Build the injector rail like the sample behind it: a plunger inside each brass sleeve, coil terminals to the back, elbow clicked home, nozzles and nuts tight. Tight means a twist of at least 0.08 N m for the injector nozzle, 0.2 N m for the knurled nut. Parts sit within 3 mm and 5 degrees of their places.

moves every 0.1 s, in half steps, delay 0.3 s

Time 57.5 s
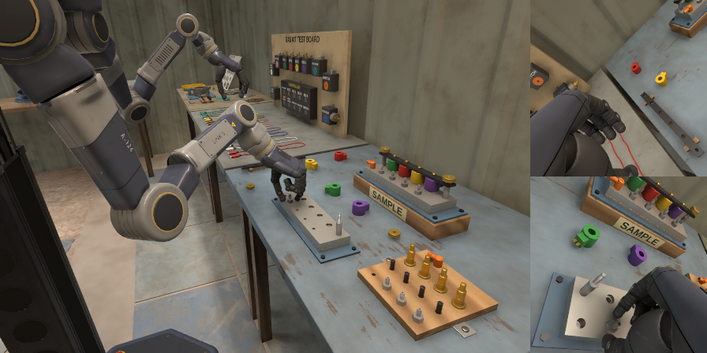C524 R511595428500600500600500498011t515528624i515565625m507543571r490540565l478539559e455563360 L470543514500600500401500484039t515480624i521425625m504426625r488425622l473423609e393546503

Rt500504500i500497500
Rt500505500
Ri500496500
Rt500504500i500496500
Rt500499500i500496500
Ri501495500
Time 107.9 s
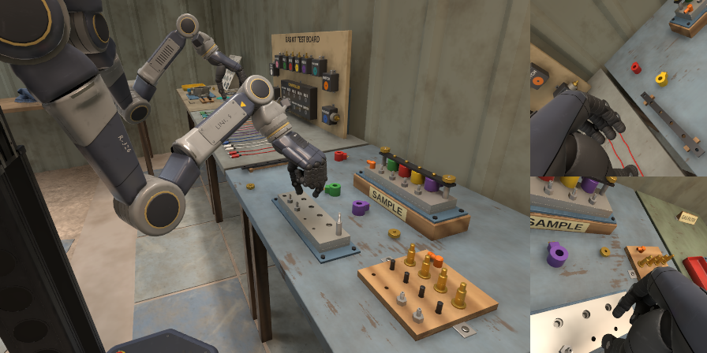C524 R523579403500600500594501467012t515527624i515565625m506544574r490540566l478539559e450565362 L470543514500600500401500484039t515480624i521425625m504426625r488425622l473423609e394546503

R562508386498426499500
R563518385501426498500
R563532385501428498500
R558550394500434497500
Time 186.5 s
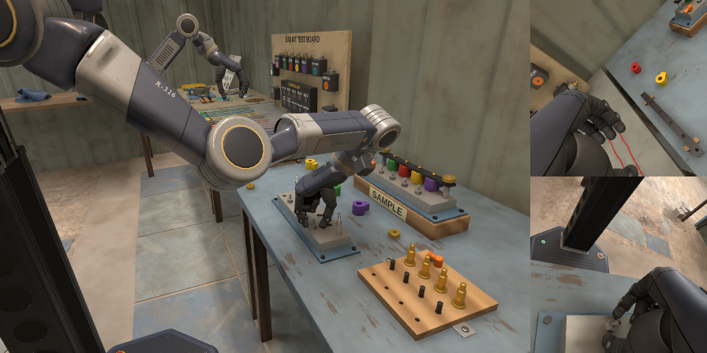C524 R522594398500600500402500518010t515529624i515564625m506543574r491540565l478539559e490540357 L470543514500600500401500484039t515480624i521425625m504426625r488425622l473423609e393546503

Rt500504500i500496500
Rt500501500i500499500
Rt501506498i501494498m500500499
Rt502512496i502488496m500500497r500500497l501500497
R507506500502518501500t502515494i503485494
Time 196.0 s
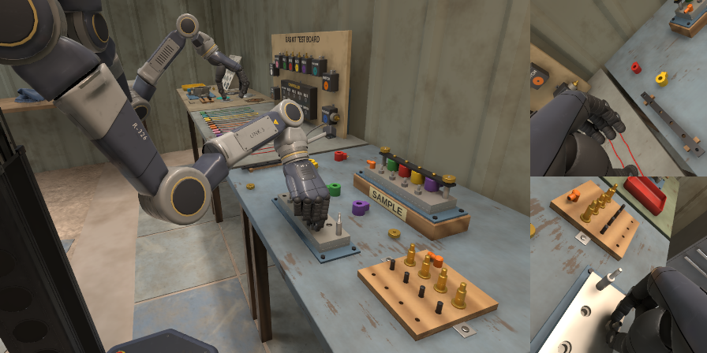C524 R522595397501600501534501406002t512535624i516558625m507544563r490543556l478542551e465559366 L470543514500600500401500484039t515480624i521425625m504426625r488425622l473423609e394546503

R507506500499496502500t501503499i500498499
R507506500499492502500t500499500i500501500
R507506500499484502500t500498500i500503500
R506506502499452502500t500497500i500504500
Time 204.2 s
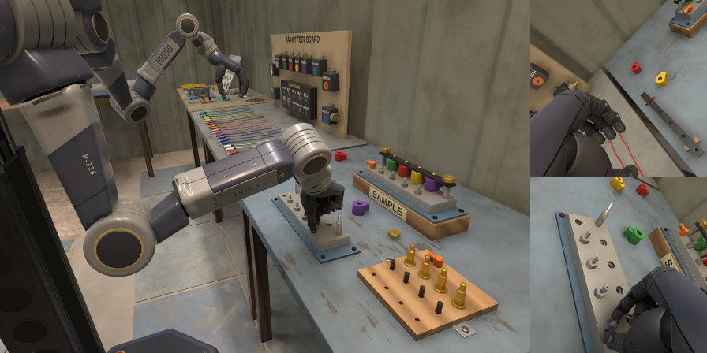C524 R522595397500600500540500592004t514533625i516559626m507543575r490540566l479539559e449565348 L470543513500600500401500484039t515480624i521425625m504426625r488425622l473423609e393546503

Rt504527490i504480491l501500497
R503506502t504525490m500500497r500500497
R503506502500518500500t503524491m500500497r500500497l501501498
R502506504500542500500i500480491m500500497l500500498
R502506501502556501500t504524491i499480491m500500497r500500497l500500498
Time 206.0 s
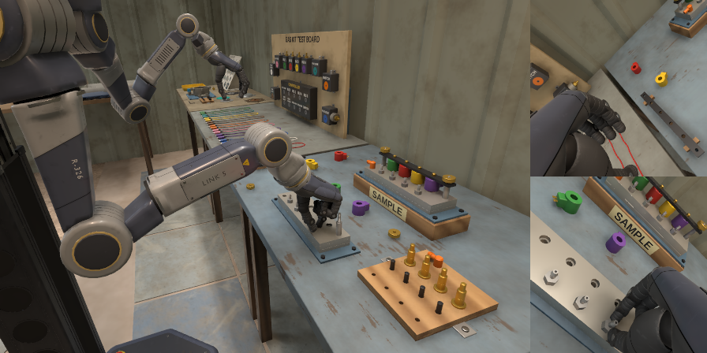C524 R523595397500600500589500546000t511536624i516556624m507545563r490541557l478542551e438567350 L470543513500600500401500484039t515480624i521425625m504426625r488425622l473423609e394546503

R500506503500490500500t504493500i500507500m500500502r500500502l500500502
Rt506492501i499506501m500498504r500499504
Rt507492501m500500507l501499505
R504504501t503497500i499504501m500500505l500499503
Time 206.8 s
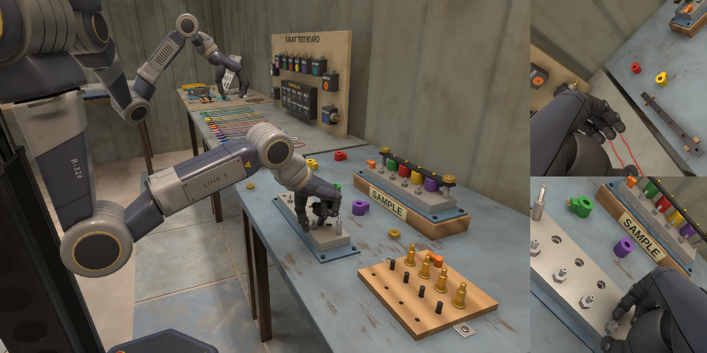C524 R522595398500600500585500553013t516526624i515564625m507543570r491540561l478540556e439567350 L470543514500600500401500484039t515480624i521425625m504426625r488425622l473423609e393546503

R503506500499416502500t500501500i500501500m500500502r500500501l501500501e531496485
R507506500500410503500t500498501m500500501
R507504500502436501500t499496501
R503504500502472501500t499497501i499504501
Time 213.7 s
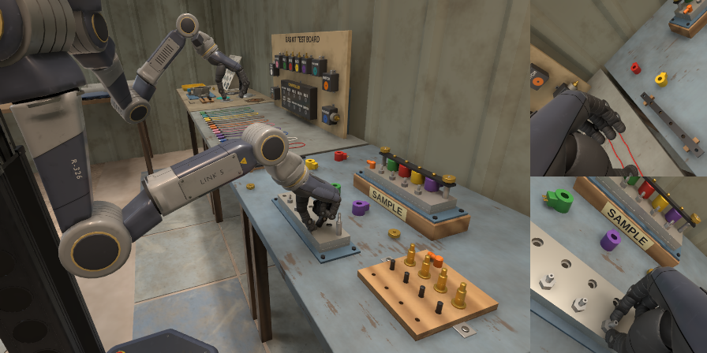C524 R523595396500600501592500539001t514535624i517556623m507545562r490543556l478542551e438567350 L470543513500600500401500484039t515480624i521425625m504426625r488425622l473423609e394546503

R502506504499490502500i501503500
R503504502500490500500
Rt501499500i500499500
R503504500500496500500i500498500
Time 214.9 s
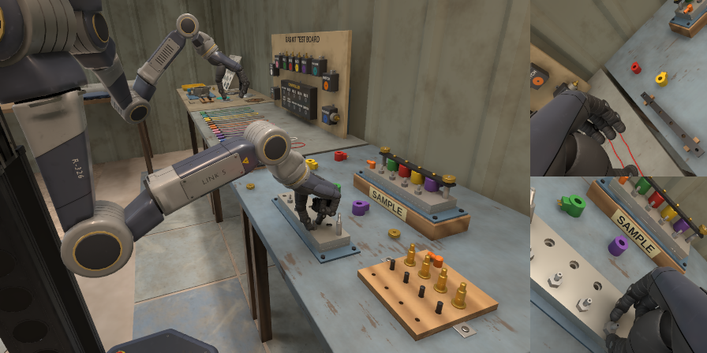C524 R522593398500600500587500550007t511531624i518559624m507545562r490543556l478542551e439567350 L470543514500600500401500484039t515480624i521425625m504426625r488425622l473423609e394546503

R506512499501438498500i498504501m500499507r500499503l501498506
R503514500500476500500t502500501m500500502r500500502l500499503
Ri499501500m499500502r500500502l500500503
Rt501500500m499500502r500500502l500500502
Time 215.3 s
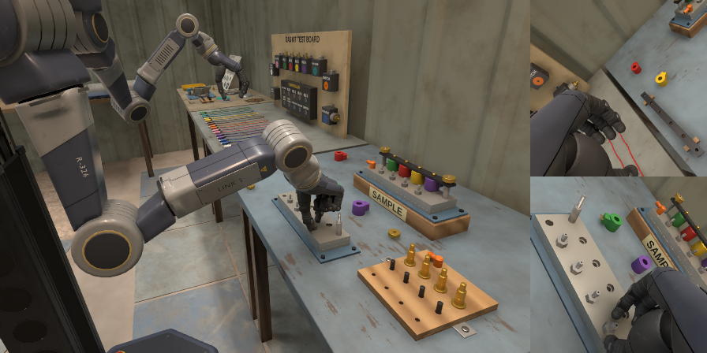C524 R522594398500600500551500586011t513528624i516564625m507543569r490541561l478541554e447566348 L470543513500600500401500484039t515480624i521425625m504426625r488425622l473423609e394546503

R503506500502500501500i500501500r500500502
Rm500500502r500500502
R506506499r500500502l501500501
Rt500504500i499498501r500499502
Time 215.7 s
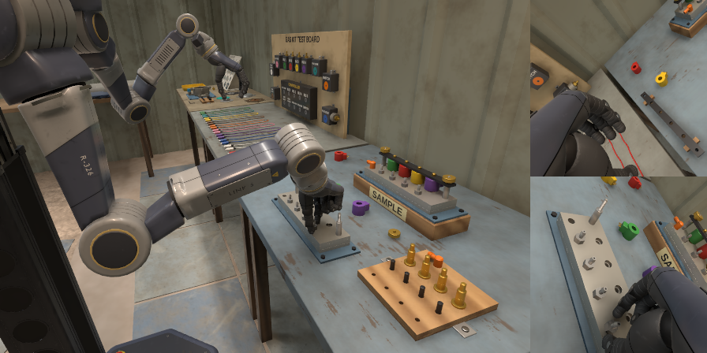C524 R522595398500600500547500588011t515528625i515565625m506543573r490541563l478539558e447566348 L470543514500600500401500484039t515480624i521425625m504426625r488425622l473423609e393546503

Rt500506500i500497501
Ri500496500
Rt500505500i501493500
Rt500500499i501492499
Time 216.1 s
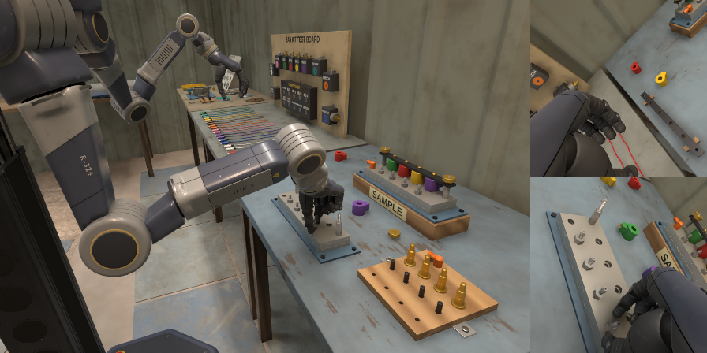C524 R522595398500600501547500588008t515531625i515564626m506543574r490540566l479539559e447566348 L470543514500600500401500484039t515480624i521425625m504426625r488425622l473423609e393546503

hold
Ri501495500
Rt500511497i501492497m500500499r500500499
Rt502520494i503485494m500500497r500500497l500500498
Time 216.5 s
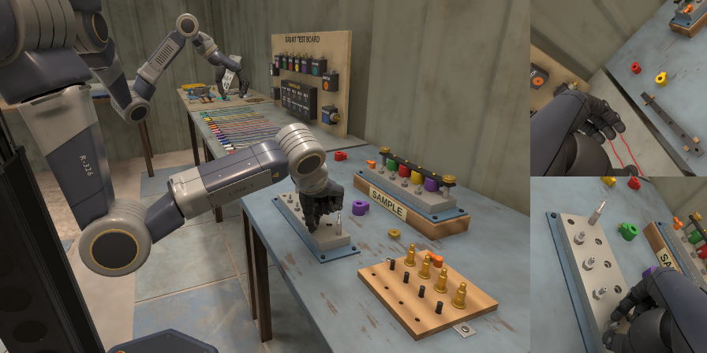C524 R522595398500600501547500588004t515532624i516559626m506543574r490540566l479539559e447566348 L470543513500600500401500484039t515480624i521425625m504426625r488425622l473423609e394546503

Rt503527491i504478490
R503506500500502500500t503525491m500500497r500500497l501500497
R503506500500520500500m500500497r500500497
R506506499500542500500t503523491i504478490m500500497r500500497l501501498
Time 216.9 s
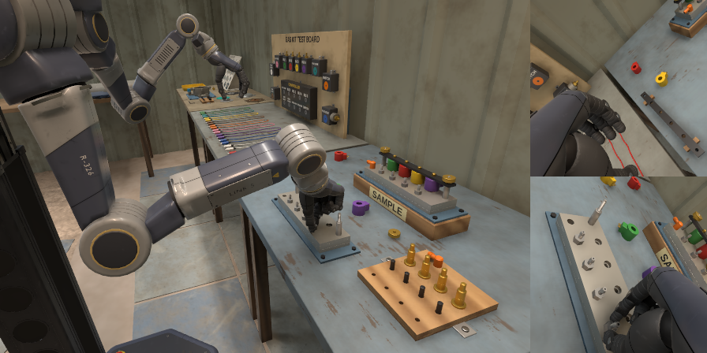C524 R522595398500600501547500588001t515534624i517557625m506543572r490540564l479539558e447566348 L470543513500600500401500484039t515480624i521425625m504426625r488425622l473423609e394546503

R507506498500554500500m500500497r500500497l500500498
R508506496500558500500
R507506498499558502500t506523491m500500497r500501497l500500498
R505506496500554500500
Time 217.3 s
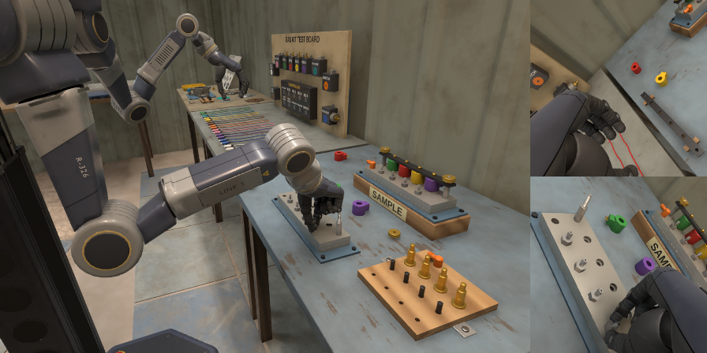C524 R522595398500600501568500574001t513534624i518556625m506543568r490540561l479540555e442566349 L470543514500600500401500484039t515480624i521425625m504426625r488425622l473423609e393546503

R505506496500536500500t509523492m500500497r500501498l500501498
Rt511523492r500501498l500501498
hold
Rt513523491m500501498l500501499
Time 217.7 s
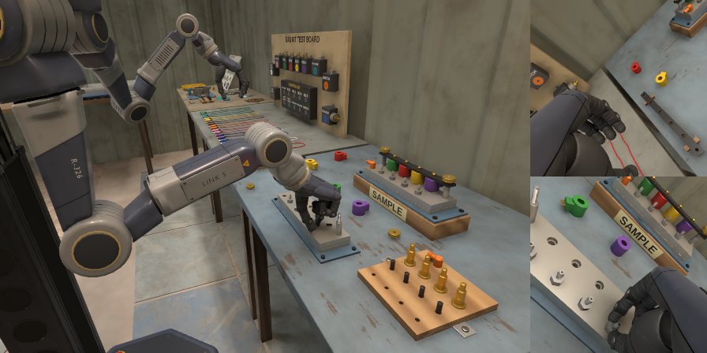C524 R522595398500600501589500545000t509535623i519556625m506543565r490541558l479540553e438567350 L470543514500600500401500484039t515480624i521425625m504426625r488425622l473423609e394546503

Rt511519494i500482492m500501499r499501499
R505506496498498499500t505507499i500493498r499500500
Rt500499500i501500500m500499501r500500501l500499501
R506506495500496500500t500499499i503502500
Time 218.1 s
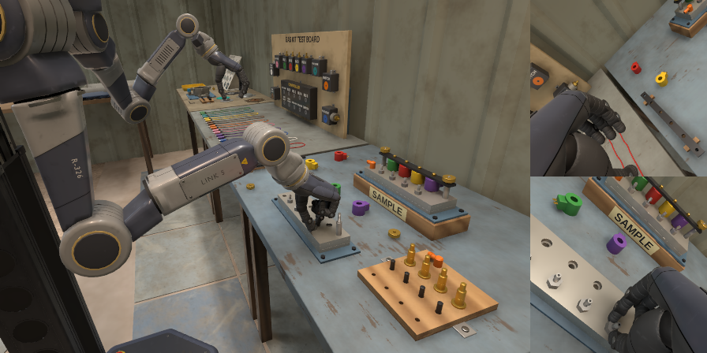C524 R522595398500600501590500544000t509535624i517556625m506544563r490542556l478541551e438567350 L470543514500600500401500484039t515480624i521425625m504426625r488425622l473423609e394546503

R505506496500492500500t500498500i501503500
R504506498500490500500t500497500i501504500
R504506501500492500500t503494500i499508500m500500504r500499502l500500502
R503506502500494500500t504496500i498509500m500500506r500499504l500500503
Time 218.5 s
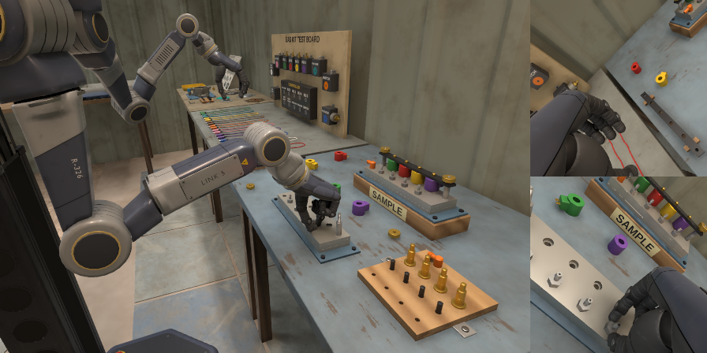C524 R522595397500600500588500548003t509532624i519558625m506543564r490541557l478540552e438567350 L470543513500600500401500484039t515480624i521425625m504426625r488425622l473423609e394546503

Rt504498500i496509500m500500506l500499503
Rt503500500i496507500m500500506l500500502
Ri496505500m500500505r500500502l500500502
R503504500t502502500i498501500r500500505l501499504
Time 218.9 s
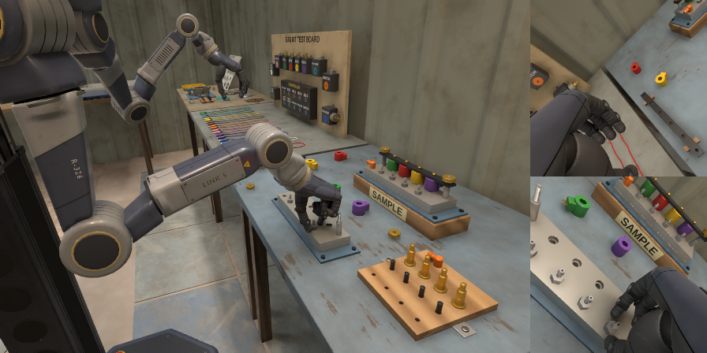C524 R522595398501600500586499552012t513528624i517566625m506543569r490540561l478540555e438567350 L470543513500600500401500484039t515480624i521425625m504426625r488425622l473423609e394546503

R503494500i500497501m500501502
R503480500
R506456499i501495500
R507436498500502503500t500506499i501493498m500500499
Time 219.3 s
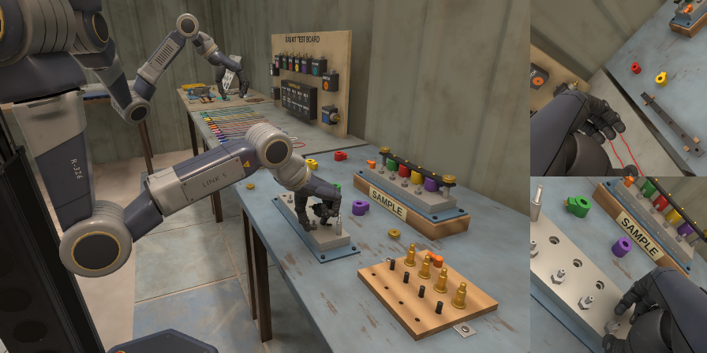C524 R522594398500600500586500552012t515529624i514569625m506543574r490540565l479539559e438567350 L470543513500600500401500484039t515480624i521425625m504426625r488425622l473423609e394546503

R518440486500512503500t500500501i500498500m499500500e523498492
R537454470500524500500t500504499i501493498m500500499r500500499
R561476448500542500500t501510497i502487497m500500497r500500497l500500498
R578494431500558500500t500498500i500501500m500500501r499500500l500501500
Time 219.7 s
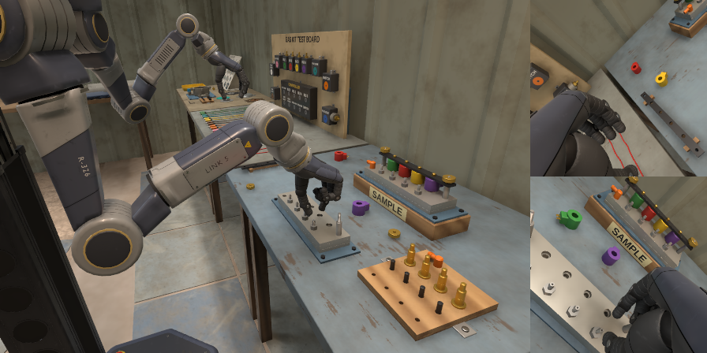C524 R523582396500600500588500548006t515533624i516562625m506543574r490540566l479539559e445566349 L470543514500600500401500484039t515480624i521425625m504426625r488425622l473423609e394546503

R591514421499568502500l500500501
R596530417500570500500m500500502r500500502l500500501
R586548424500562500500i499504501
R570560435498552499500
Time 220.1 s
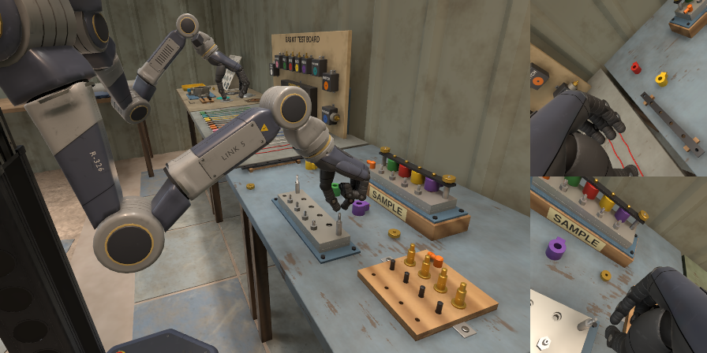C524 R539579382499600500600501510004t515533623i516560624m506543574r490540565l479539559e454564349 L470543513500600500401500484039t515480624i521425625m504426625r488425622l473423609e394546503

R548554458498536499500
R527538480498518499500
R513522492
R507510498500502500500
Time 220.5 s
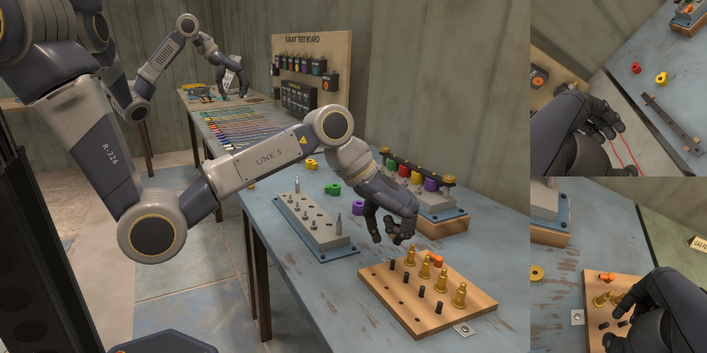C524 R553589369499600500596501471009t515530624i515564625m506544574r490540566l478539559e461562349 L470543513500600500401500484039t515480624i521425625m504426625r488425622l473423609e393546503

hold
hold
R503514500
R501522498
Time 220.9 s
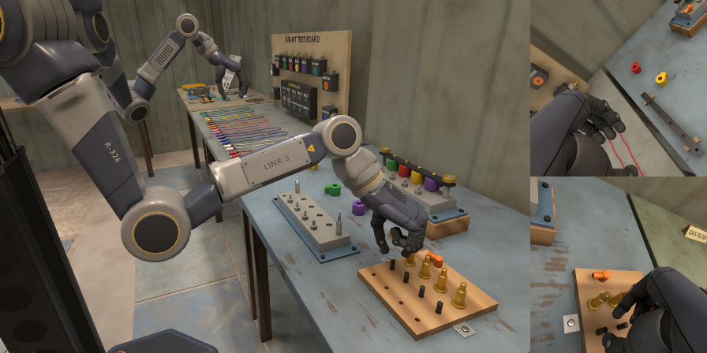C524 R555591368500600500595500468009t515530624i515564625m506544574r490540566l478539559e462561350 L470543514500600500401500484039t515480624i521425625m504426625r488425622l473423609e393546503

R501526498
R503526500
R503524500
R504520501
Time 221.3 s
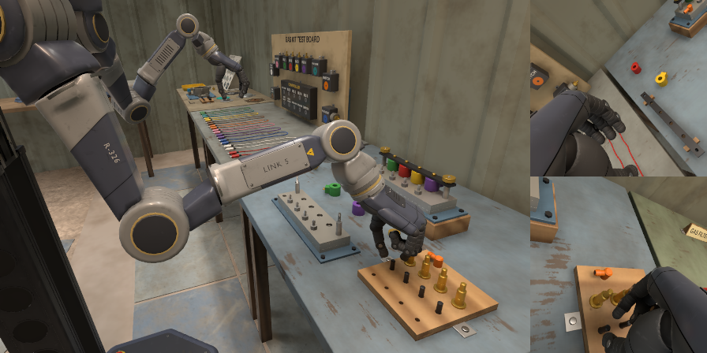C524 R554594368500600500595500468009t515530624i515564625m506544574r490540566l478539559e461562350 L470543513500600500401500484039t515480624i521425625m504426625r488425622l473423609e393546503

hold
hold
hold
Rt500504500i501495500
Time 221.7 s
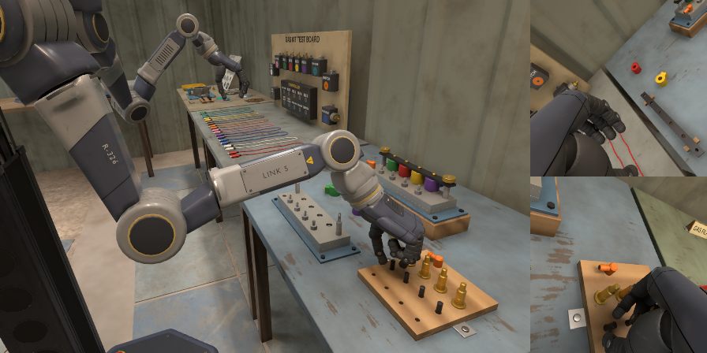C524 R554597368500600500595500468009t515530624i515564625m506544574r490540566l478539559e460562350 L470543514500600500401500484039t515480624i521425625m504426625r488425622l473423609e393546503

hold
Rt500504500i501495500
Rt500504500i500495500
Ri500495500
Rt500503500i500495500
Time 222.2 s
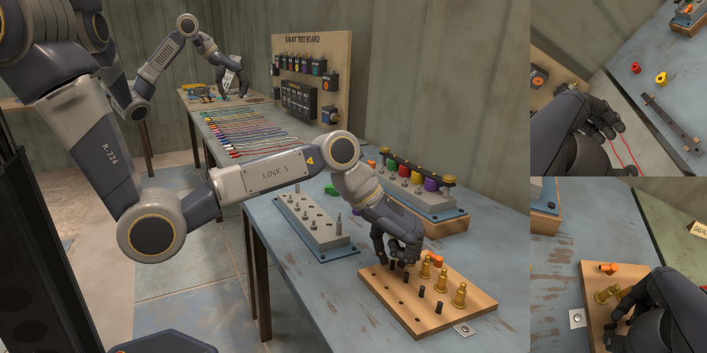C524 R554597368500600500595500468003t515533624i516559625m506544574r490540566l478539559e460562350 L470543514500600500401500484039t515480624i521425625m504426625r488425622l473423609e393546503

R504506498
Rt500503499i501496498r500500499
Rt500508497i501492496m500500497r500500497l501501498
Rt501511496i502489495
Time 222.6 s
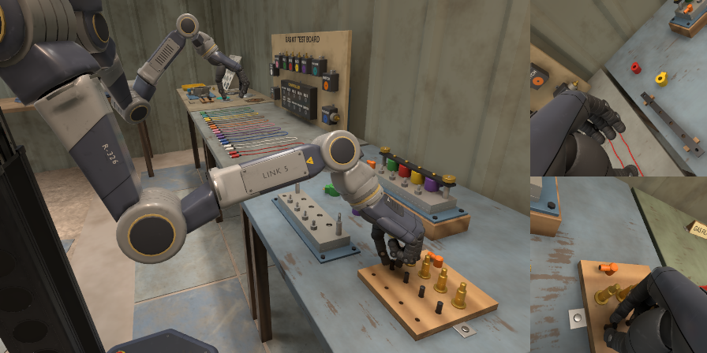C524 R554597368500600500595500468000t515535624i516556626m506544574r490540566l478539559e460562350 L470543514500600500401500484039t515480624i521425625m504426625r488425622l473423609e393546503

R504498501m500500497r500500497l501501497
R504484501i502490497m500500497r500500497
R501460506500496500500m500500497l500500498
R496436512500492500500m500500497r500500497l500500498
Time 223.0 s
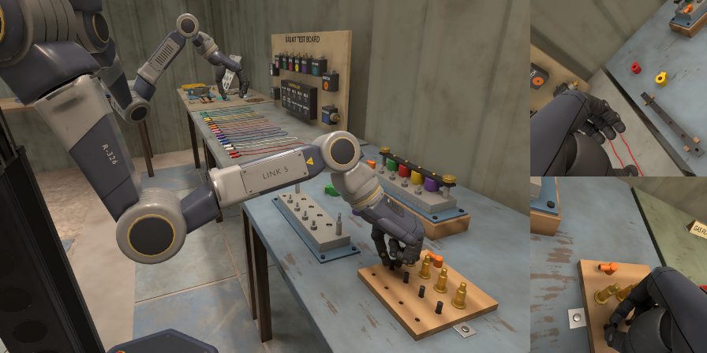C524 R554597368500600500595500468000t515536624i516554625m506544571r490540563l479540557e460562350 L470543513500600500401500484039t515480624i521425625m504426625r488425622l473423609e393546503

R485430534500482500500
R470444565500468500500i501490496m500500497r500500497l500501498e486504495
R457468592500452500500
R445488611500442500500m500500497r500501497l500501498
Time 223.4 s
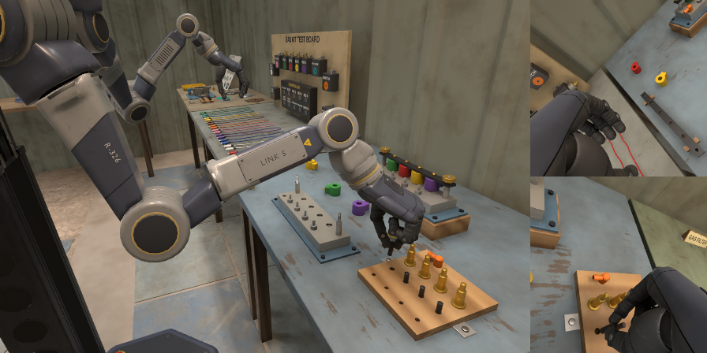C524 R552584371500600500597500475000t515537624i517554625m506544568r490540560l479540555e462561350 L470543513500600500401500484039t515480624i521425625m504426625r488425622l473423609e393546503

R440500622500438503500
R438504624500436503500t502510497m500500497l500501498
R440506622500436500500m500501498r499501499
R440506622502436501500
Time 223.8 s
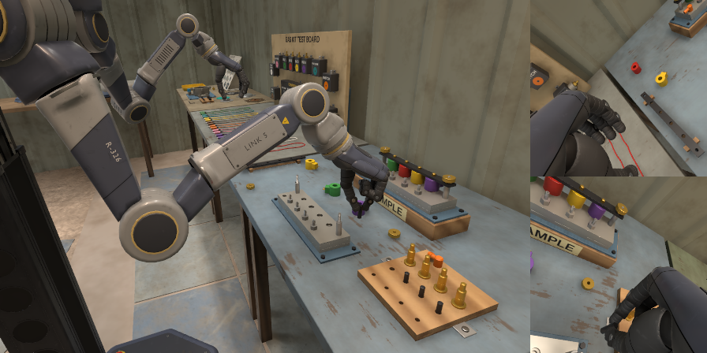C524 R540579394500600500599500515000t515537624i516554625m506544565r491541557l479541553e459562351 L470543514500600500401500484039t515480624i521425625m504426625r488425622l473423609e393546503

R443510614502440501500
R451520600502448501500
R465528574502462501500
R481532543502478501500r500501499
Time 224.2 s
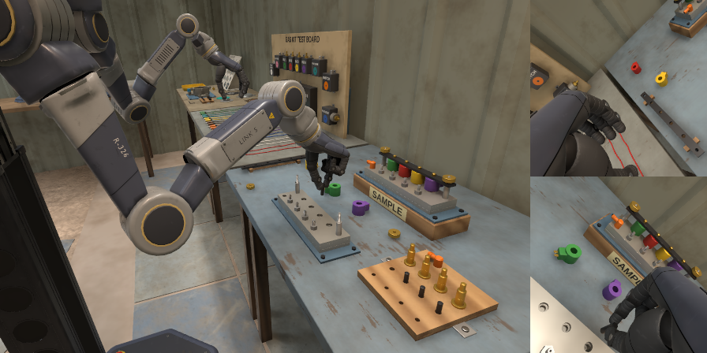C524 R526580420500600499581500559000t515537624i516554625m506545563r490542556l478542551e461562354 L470543514500600500401500484039t515480624i521425625m504426625r488425622l473423609e393546503

R494526518503490500500
R501514506
hold
hold
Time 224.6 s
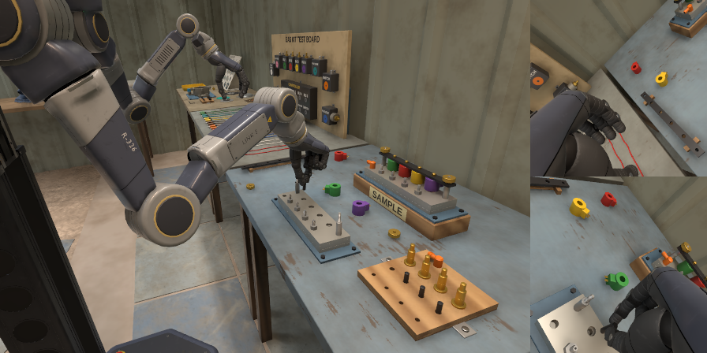C524 R520585432500600500567500574000t515537624i516554625m506545563r490542556l478542551e461561355 L470543514500600500401500484039t515480624i521425625m504426625r488425622l473423609e393546503

R504512501499500502500
R506522502
R504526501
R503526500
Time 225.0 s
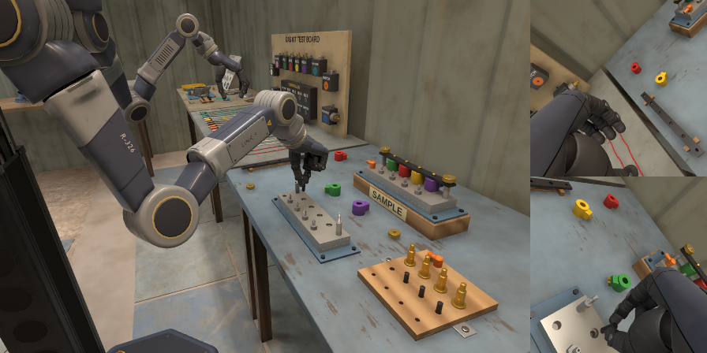C524 R520586432500600500567500574000t515537624i516554625m506545563r490543556l478542551e461561355 L470543513500600500401500484039t515480624i521425625m504426625r488425622l473423609e393546503

R503524500
R504520501
R504516501
R504514501t503510497
